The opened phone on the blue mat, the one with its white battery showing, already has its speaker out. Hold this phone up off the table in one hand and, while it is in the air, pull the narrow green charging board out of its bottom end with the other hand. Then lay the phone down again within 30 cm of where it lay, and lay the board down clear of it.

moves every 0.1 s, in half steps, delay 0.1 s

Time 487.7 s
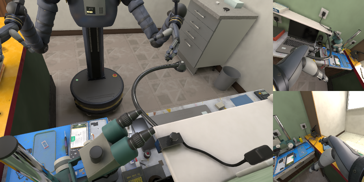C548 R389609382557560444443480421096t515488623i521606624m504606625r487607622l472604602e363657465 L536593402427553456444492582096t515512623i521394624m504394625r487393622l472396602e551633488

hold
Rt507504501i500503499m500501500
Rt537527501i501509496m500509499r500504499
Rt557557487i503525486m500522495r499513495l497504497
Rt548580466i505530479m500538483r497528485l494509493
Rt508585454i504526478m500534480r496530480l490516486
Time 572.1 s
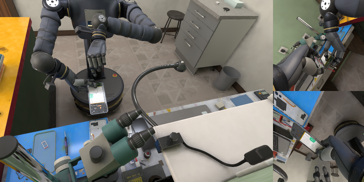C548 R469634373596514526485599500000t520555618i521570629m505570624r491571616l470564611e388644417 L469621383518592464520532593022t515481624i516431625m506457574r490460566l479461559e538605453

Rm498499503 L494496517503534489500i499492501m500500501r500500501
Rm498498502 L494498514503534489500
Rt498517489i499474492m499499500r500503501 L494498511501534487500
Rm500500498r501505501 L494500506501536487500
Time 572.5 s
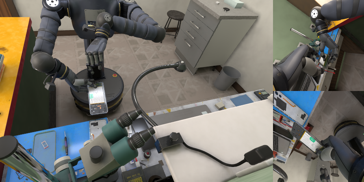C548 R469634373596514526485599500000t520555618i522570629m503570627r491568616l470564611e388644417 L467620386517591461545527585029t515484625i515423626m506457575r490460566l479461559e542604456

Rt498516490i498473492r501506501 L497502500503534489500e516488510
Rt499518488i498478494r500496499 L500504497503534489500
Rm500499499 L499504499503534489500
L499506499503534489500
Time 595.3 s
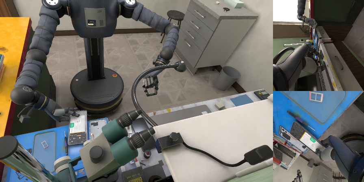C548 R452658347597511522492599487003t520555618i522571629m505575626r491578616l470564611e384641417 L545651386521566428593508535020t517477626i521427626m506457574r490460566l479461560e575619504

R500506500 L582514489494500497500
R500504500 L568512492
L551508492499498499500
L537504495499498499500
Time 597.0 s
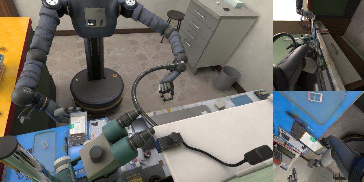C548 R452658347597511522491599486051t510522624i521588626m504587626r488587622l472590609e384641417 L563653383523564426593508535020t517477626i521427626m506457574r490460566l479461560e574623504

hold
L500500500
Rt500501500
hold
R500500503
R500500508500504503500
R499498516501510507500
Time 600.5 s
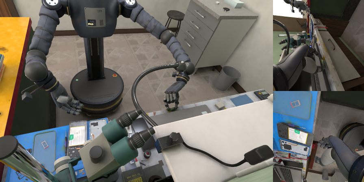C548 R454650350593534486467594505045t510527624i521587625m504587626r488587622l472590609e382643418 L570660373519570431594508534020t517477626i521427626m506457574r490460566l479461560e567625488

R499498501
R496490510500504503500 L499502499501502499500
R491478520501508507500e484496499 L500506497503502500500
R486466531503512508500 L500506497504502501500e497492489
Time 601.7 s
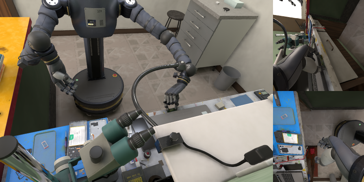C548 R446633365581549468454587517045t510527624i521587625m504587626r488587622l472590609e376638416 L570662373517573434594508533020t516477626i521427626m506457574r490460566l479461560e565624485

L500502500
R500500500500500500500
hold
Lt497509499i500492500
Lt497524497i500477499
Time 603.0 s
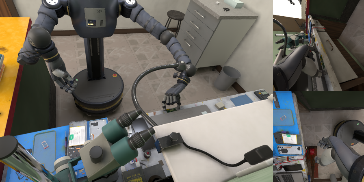C548 R446632366580550468454587519045t510527624i521587625m504587626r488587622l472590609e376638416 L570662373517573434594508533044t515492625i521410626m506457574r490460566l479461560e565624485

Lt500497500
Lt500499500
Lt500501500
L500498500
L499490504
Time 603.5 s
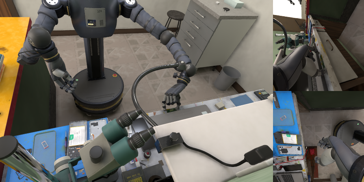C548 R446632366580550468454587519045t510527624i521587625m504587626r488587622l472590609e376638416 L570662373517573434594508533041t515489625i521411626m506457574r490460566l479461560e565624485

L497482511
L493474530497500500500
L488470548493500499500
L487476561489500497500
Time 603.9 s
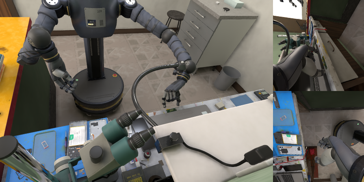C548 R446632366580550468454587519045t510527624i521587625m504587626r488587622l472590609e376638416 L568657378517572433594508533041t515489625i521411626m506457574r490460566l479461560e570623493

L487480566489500497500
L486484568489500497500
L484484564489500497500e524484578
L486488557490502496500
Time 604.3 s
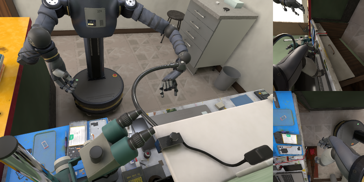C548 R446632366580550468454587519045t510527624i521587625m504587626r488587622l472590609e376638416 L565653392520565427594508533041t515489625i521411626m506457574r490460566l479461560e576622512

L490490547492502497500
L493492535493500499500
L494494525
L496498513
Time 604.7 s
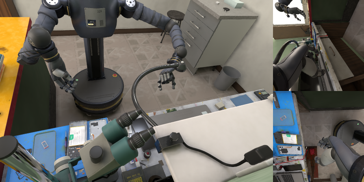C548 R446632366580550468454587519045t510527624i521587625m504587626r488587622l472590609e376638416 L563651400521561424594508532041t515489625i521411626m506457574r490460566l479461560e578619521

L499500504
L500500500
hold
hold
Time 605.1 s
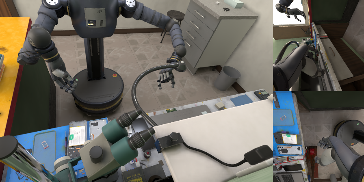C548 R446632366580550468454587519045t510527624i521587625m504587626r488587622l472590609e376638416 L563651401521561424594508532041t515489625i521411626m506457574r490460566l479461560e578619522

hold
hold
hold
hold
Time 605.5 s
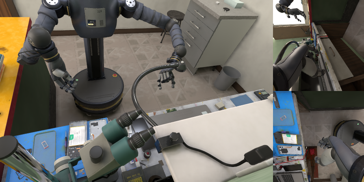C548 R446632366580550468454587519045t510527624i521587625m504587626r488587622l472590609e376638416 L563651401521561424594508532041t515489625i521411626m506457574r490460566l479461560e578619522

done
